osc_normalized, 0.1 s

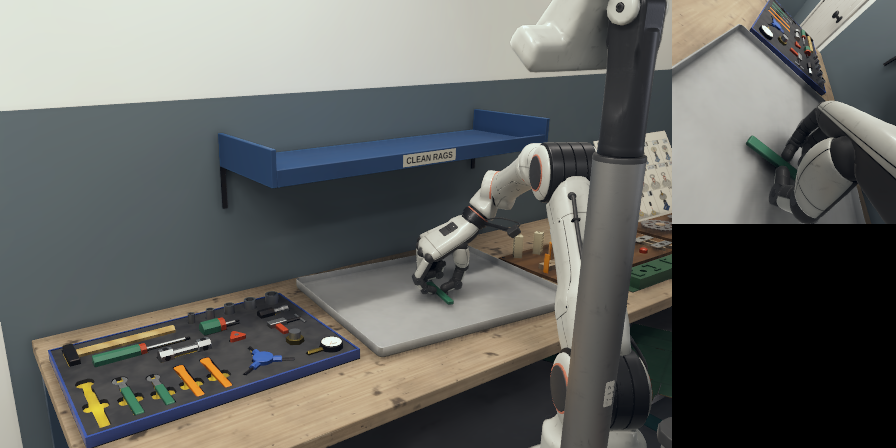R 660 -112 830, 15 1 -99, 15 99 3, 1, tips 25 50 154, 26 82 156, 9 61 95, -14 58 86, -30 58 77. Base. Camera -526 694 1436, 87 -39 -29, -41 -91 -1

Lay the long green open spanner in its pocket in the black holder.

[0.000, 0.002, 0.014, 0.000, 0.000, 0.000, 1.00, 0.000, 0.000, 0.000, 0.004, -0.008, 0.000, 0.000, 0.003, -0.008, -0.003, 0.002, -0.008, 0.000, 0.003, -0.006, 0.000, 0.000, 0.000]
